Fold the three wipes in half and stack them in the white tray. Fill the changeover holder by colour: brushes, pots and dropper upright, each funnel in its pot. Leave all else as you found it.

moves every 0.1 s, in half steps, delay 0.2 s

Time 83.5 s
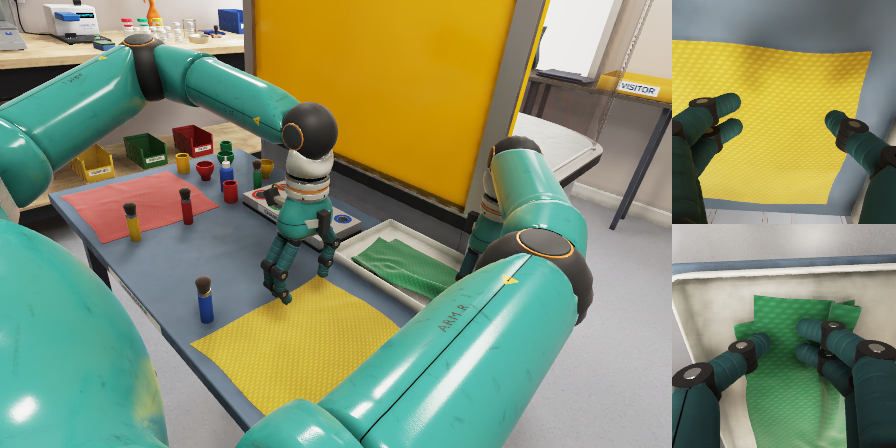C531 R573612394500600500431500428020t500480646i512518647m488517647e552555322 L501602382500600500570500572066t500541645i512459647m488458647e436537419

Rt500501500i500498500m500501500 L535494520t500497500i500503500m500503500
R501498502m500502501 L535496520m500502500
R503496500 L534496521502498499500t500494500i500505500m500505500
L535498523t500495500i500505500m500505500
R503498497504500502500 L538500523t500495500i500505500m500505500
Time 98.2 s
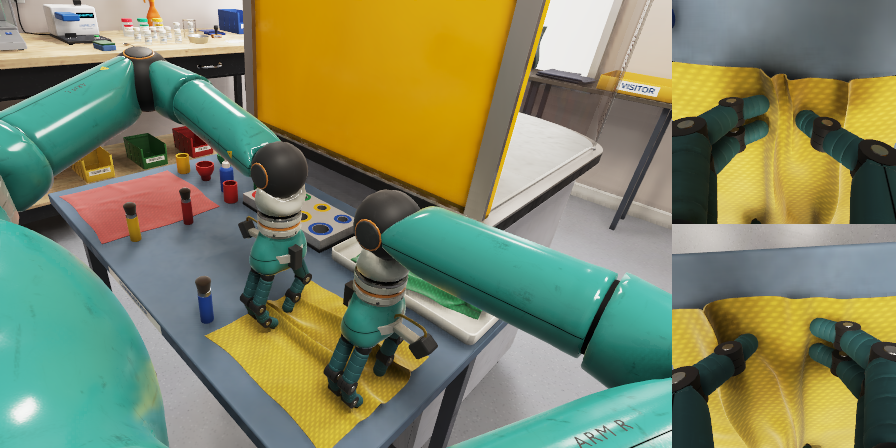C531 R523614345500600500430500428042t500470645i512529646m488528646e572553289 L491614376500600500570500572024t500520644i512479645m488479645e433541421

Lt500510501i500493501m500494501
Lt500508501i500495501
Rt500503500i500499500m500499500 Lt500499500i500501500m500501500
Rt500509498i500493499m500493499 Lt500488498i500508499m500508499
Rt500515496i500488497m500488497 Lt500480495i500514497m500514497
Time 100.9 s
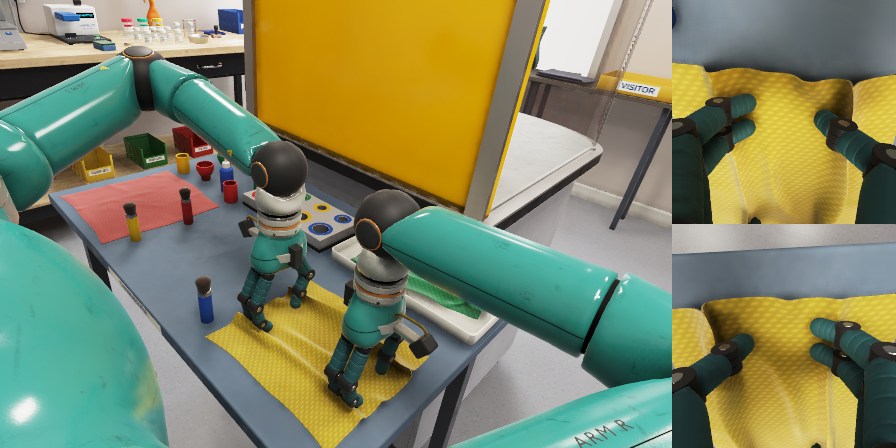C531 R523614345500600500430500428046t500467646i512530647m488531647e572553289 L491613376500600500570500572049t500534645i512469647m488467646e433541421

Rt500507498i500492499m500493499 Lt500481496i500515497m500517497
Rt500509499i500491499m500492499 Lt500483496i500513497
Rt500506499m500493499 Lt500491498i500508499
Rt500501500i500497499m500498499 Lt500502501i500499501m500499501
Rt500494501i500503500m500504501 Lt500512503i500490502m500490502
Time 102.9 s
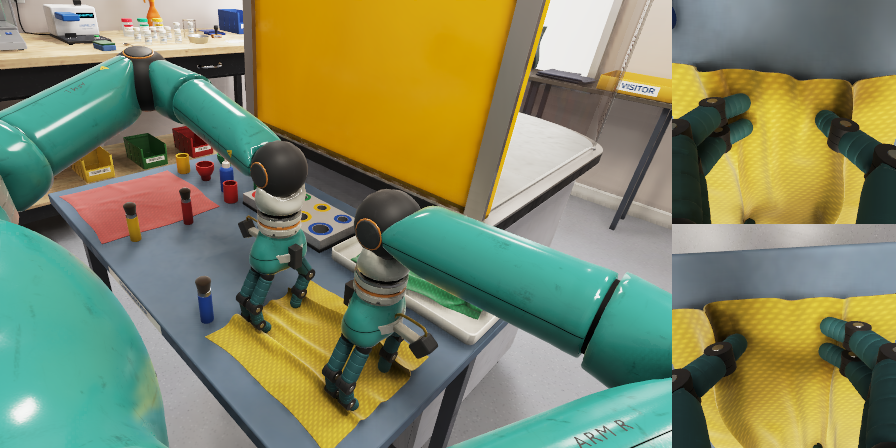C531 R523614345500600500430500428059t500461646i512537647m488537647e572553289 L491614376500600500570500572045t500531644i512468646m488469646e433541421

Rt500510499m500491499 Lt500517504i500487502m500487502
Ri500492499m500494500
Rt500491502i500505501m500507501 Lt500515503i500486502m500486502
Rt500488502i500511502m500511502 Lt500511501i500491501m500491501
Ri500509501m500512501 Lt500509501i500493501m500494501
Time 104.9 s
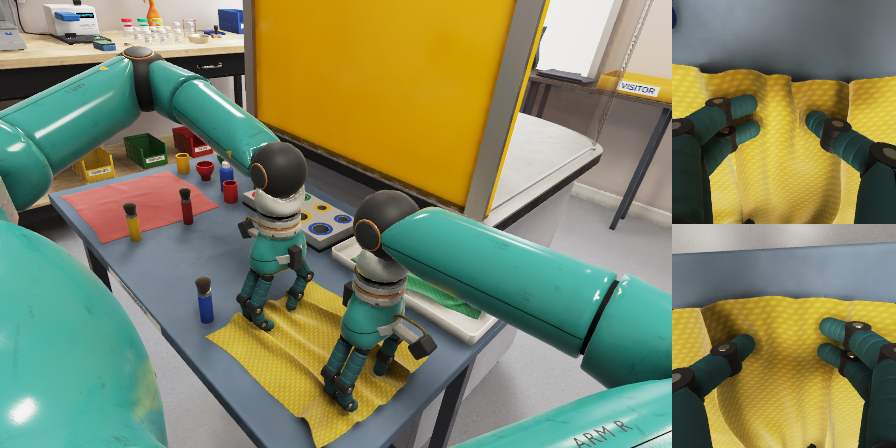C531 R523614345500600500430499428048t500469644i512534646m488535646e572553289 L491614376500600500570500572036t500525643i512471645m488473645e433541421

Rt500490501i500507501m500506501 Lt500515502i500488501m500487501
Ri500508501m500506501 Lt500514501i500488501m500489501
Rt500496500m500506501 Lt500512501i500490501m500492501
Ri500508501m500507501 Lt500510501
Rt500496499i500508500m500507500 Li500493500m500495500
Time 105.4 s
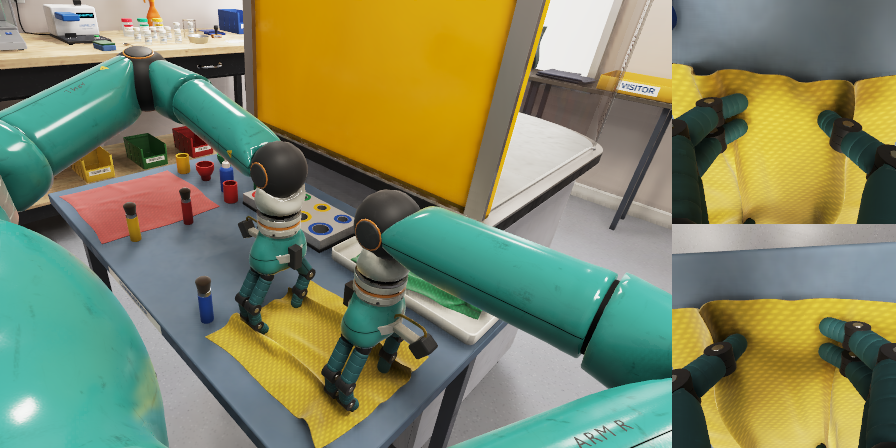C531 R523614345500600500430500428059t500460646i512537646m488537646e572553289 L491613376500600500570500572062t500540645i512462646m488460646e433541421

Rt500499500m500508500 Li500494500
Ri500507500 Lt500499500i500502500m500502500
Rt500501500 Lt500490499i500510499m500509499
Rt500501500 Lt500482498i500516499m500516499
Lt500477496i500519498m500518498
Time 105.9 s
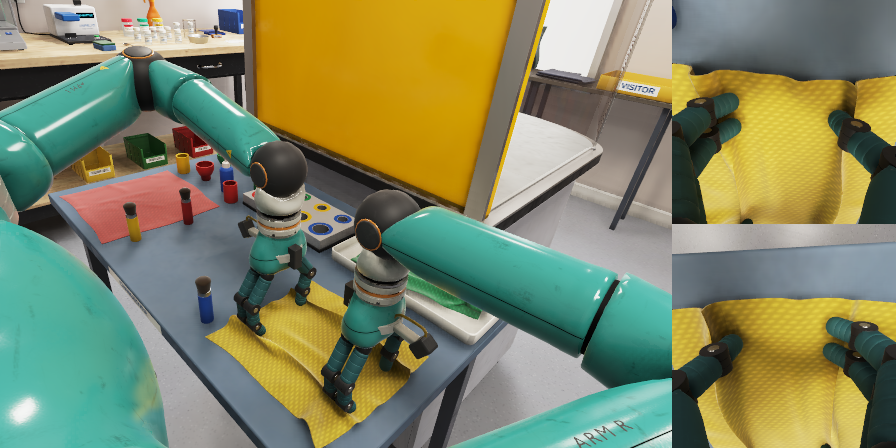C531 R523614345500600500430500428067t500457645i512542646m488541646e572553289 L491613376500600500570500572072t500545646i512456646m488457647e433541421

Rt500498500i500507500m500507500 Lt500483497
Rm500508500 Lt500495499i500503500m500502500
Lt500512502i500490501m500490501
Rt500498500 L501502502t500520503i500483502m500484502
Ri500505501m500504501 Lt500519502i500482501m500483501
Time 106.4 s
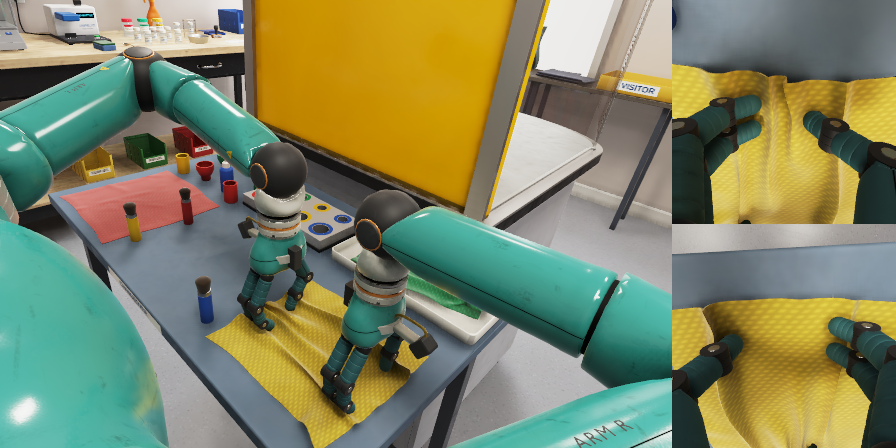C531 R523614345500600500430500428069t500457645i512544646m488544646e572553289 L491614376500600500570500572033t500524643i512474645m488474645e433541421

Rt500498500 Lt500517501i500484501m500485501
Rt500499500m500502501 Lt500513500i500488500m500488500
Ri500502500 Lt500511500i500491500
Rt500503500i500499500m500499500 Lm500493500
Rt500507500i500495500m500496500 Lt500501500i500497500m500497500
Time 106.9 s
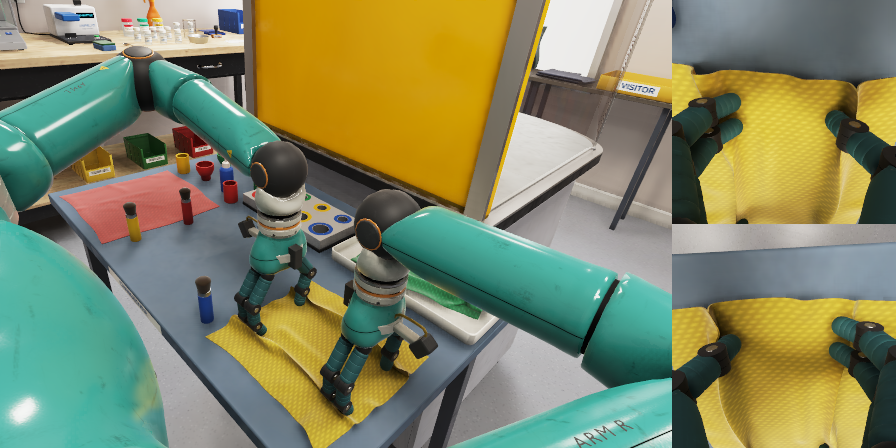C531 R523614345500600500430500428073t500455645i512546647m488546647e572553289 L491613376500600500570500572071t500545645i512457646m488457647e433541421

Rt500511499i500492499m500492499 Lt500492500i500505500m500505500
Ri500492500 Lt500485500i500511500m500510500
Ri500494500 Lt500483499i500513499m500512499
Rt500499500i500498500m500497500 Lt500489500i500507500m500507500
Rt500491501i500502500m500503500 Lt500501500i500496500m500497500
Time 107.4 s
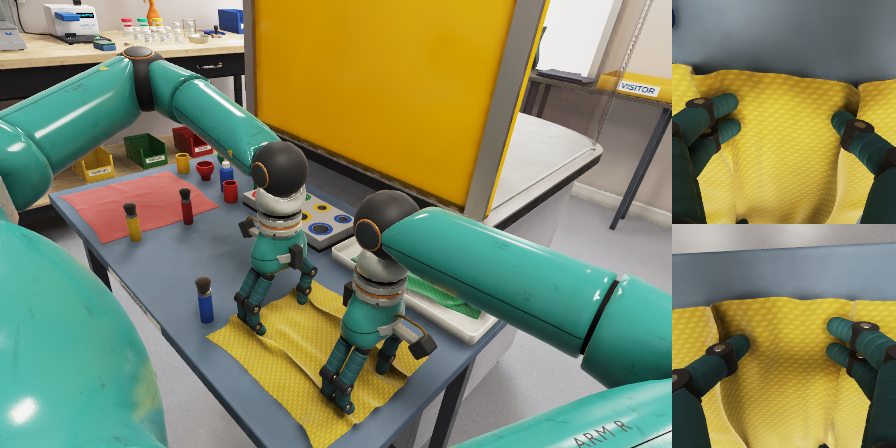C531 R523614345500600499430499428059t500465645i512541646m488542646e572553289 L491613376500600500570500572067t500544645i512460646m488459646e433541421

Rt500487501i500504500m500506500 Lt500508501i500489501m500490501
Ri500505501m500506501 Lt500509501i500489501m500489501
R500504500t500494500m500506501 Lt500510500i500490500m500490500
Rt500496500i500505501m500506501 Lt500509500i500492500m500492500
Lt500508500i500493500m500493500
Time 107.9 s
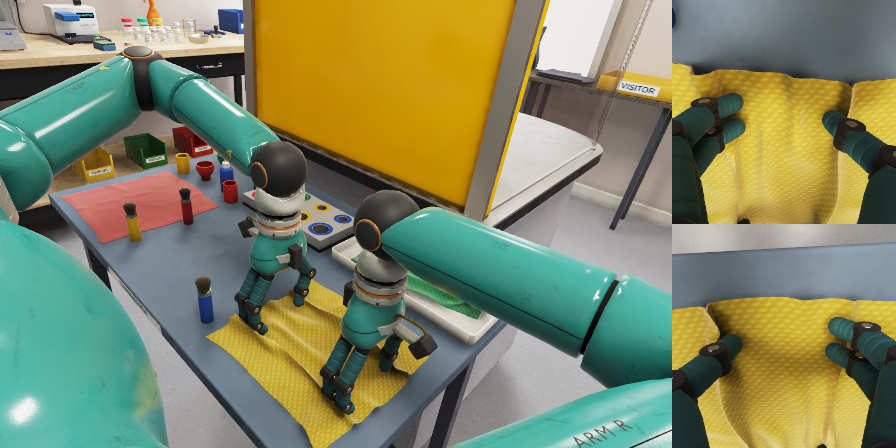C531 R523614345500600500430500428070t500456645i512543646m488543646e572553289 L491613376500600500570500572066t500542646i512458646m488458647e433541421

Rt500497500i500508500m500508500 Lt500509500i500491500m500492500
Ri500509500m500509500 Lt500510499i500492500m500492499
Rt500498500i500509500m500509500 Li500494500
Ri500508500m500508500 Lt500508499
Rt500498500m500508500 Li500497500m500501500
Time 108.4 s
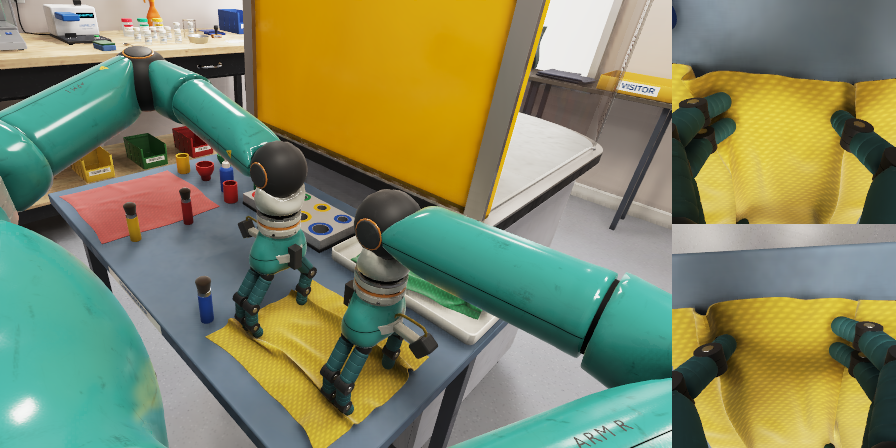C531 R523614345500600500430500428078t500452645i512547647m488547647e572553289 L491614376500600500570500572084t500550645i512449647m488449646e433541421

Rt500497500i500507499m500508499 Lt500505500m500503501
Ri500507499m500508499 Lt500497501i500501500m500504501
Rt500496500m500508499 Lt500491501i500505501m500506501
Lt500486500i500509500m500509500
Rt500495500 Lt500484499i500511500m500510500
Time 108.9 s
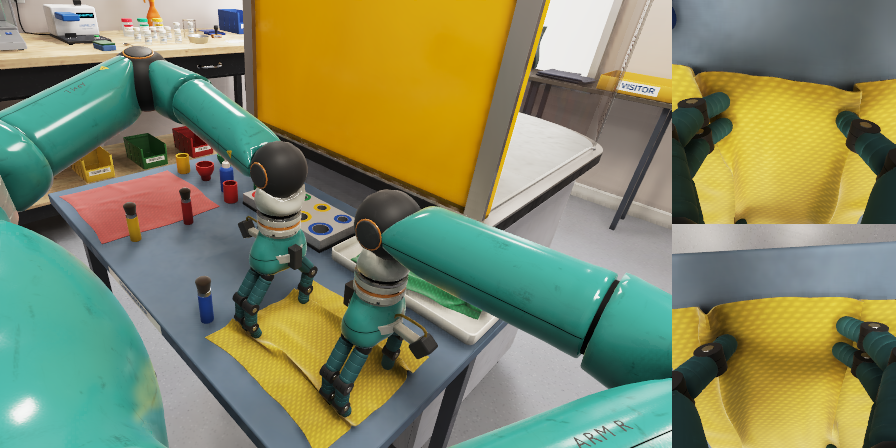C531 R523614345500600500430500428080t500452645i512550646m488549646e572553289 L491613376500600500570500572084t500551646i512449647m488450647e433541421

Ri500505500
Rt500494500 Lt500493500
Rm500507500 Lt500495500i500508500m500506500
Rt500494500i500505500 Li500507500
Lt500497500
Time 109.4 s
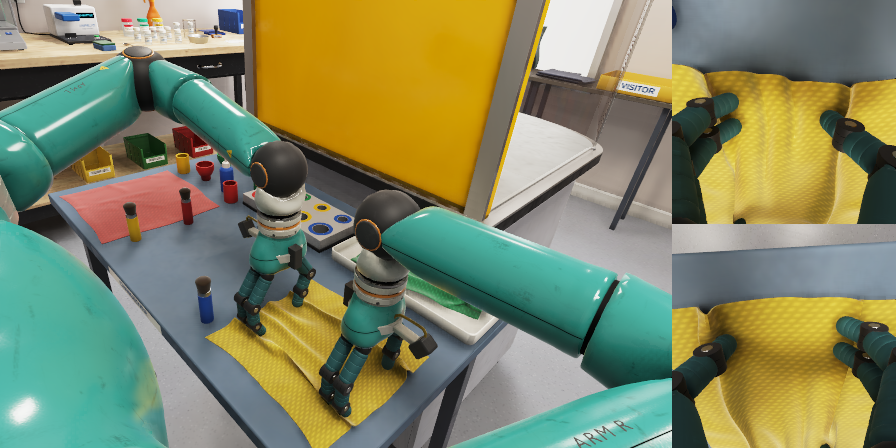C531 R523614345500600500430500428080t500452646i512549646m488549646e572553289 L491613376500600500570500572064t500538645i512456647m488457647e433541421

Rt500493500 Lt500498500
Rt500494500i500504500m500506500
R500498500t500496499i500501500m500503500 L501498502t500499500i500503500m500502500
R500486500m500502500 L501486502t500501500i500502500m500501500
R501478502t500501500i500498500m500498500e499480498 L501478502t500503500i500499500
R501480502t500506500i500495500m500493500 L501478502t500502500i500501500m500501500
R503488503t500511500i500491500m500490500 L503486503i500501500
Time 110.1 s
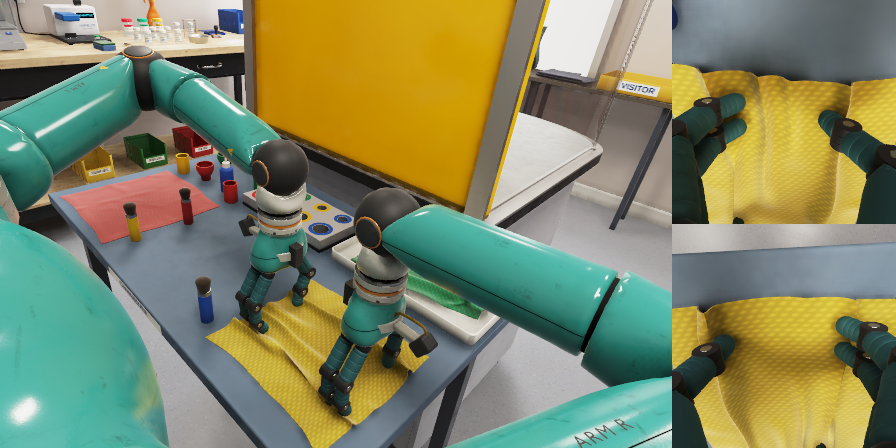C531 R523612345500600500430500428084t500449645i512549647m488551647e572551289 L491612377500600500570500572059t500538645i512461647m488461647e433540421

R504496502t500512500i500491500m500490500 Lt500499500i500501500
R504498502t500499500i500497500m500497500 Lt500497500i500502500m500502500
R503500503t500499500 L501500502t500499500i500501500m500501500
R503500503498500501500t500503500i500497500m500497500 L503500503t500498500i500502500m500502500
R503500503t500500499i500499500m500499500 L503500503498500501500t500494499i500505499m500505499
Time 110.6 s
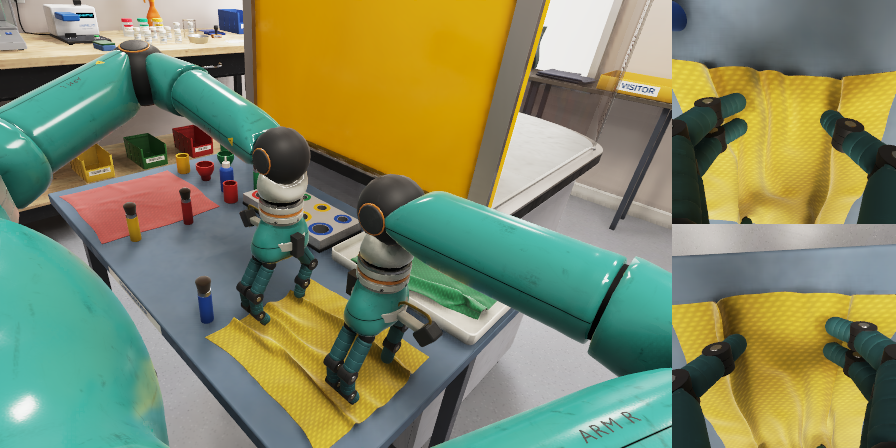C531 R524610346500600500430500428065t500458646i512541647m488541647e572549288 L492609377500600500570500572058t500538645i512462647m488462647e432539420

R503500503t500503500i500496500m500496500 Lt500498500i500501500m500501500
R504500505t500504500i500496500m500496500 L501500502t500495500i500504500m500504500
R504502505i500495500m500495500 L501500502500502500500t500499500i500501500m500501500
R503502503t500505500i500495500m500495500 Lt500496500i500504500m500504500
R503500503t500505500i500495500m500495500 L501502502t500499500i500501500m500501500
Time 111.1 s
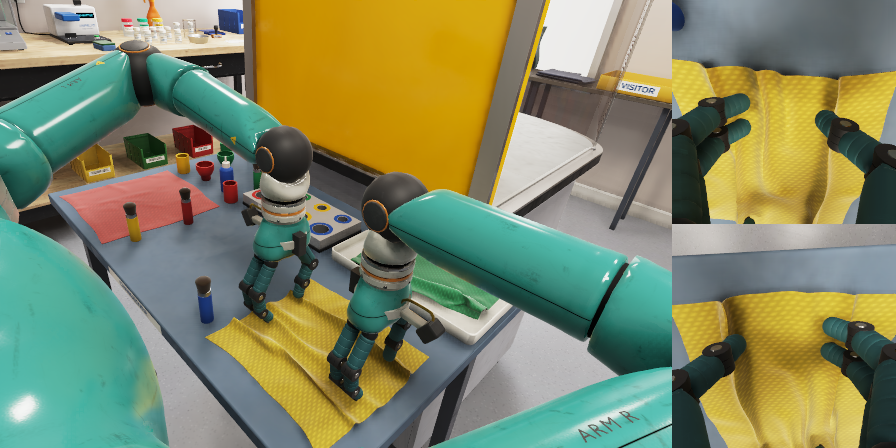C531 R525610347500600499430499428058t500462645i512537647m488537647e572550289 L492609378499600499570501572050t500533645i512466646m488466646e433539420

R503500503498500501500t500505500i500495500m500495500 L501502502498500501500t500496500i500504500m500504500
R503500503t500505500i500495500m500495500 Lt500499500i500501500m500501500
R503500503t500505500i500495500m500495500 L501500502t500496500i500504500m500504500
R503500503t500505500i500495500m500495500 Lt500499500i500501500m500501500
Rt500505500i500495500m500495500 Lt500496500i500503500m500504500
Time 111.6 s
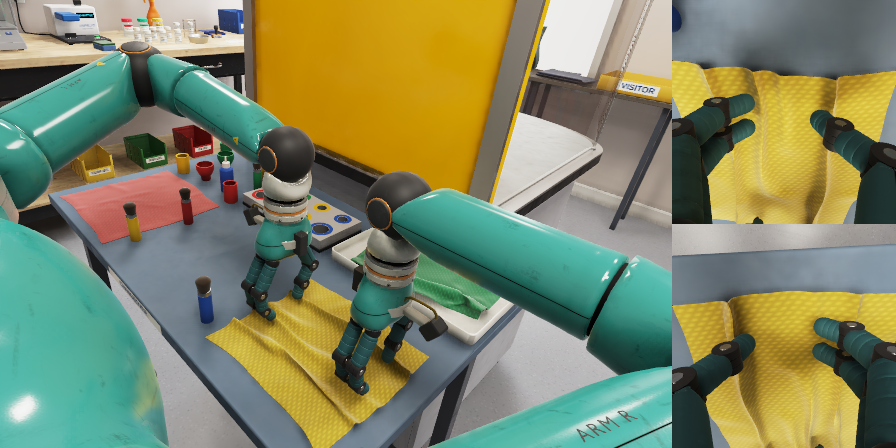C531 R525610347499600498430498428045t500468645i512531647m488531647e572550289 L492609378499600499570502571044t500530645i512469646m488469646e433540420

R501500502t500505500i500495500m500495500 Lt500499500i500501500m500501500
R501500502498500501500t500505500i500495500m500495500 L500500500498500501500t500496499i500504499m500504499
Rt500501500i500499500m500498500 Lt500502500i500501500m500501500
R500504500t500505499i500496499m500496499 L500502500
R499506498t500502499i500498499m500498499 L500506500t500503501
